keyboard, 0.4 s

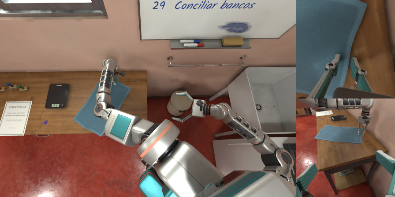R 172 869 230, -85 48 23, 18 -16 97, 144. L -270 1121 513, -2 100 -4, 47 5 88, 29. Camera 1942, 0 95 31, 100 0 0

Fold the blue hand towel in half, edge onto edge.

L> d9 f1 w18
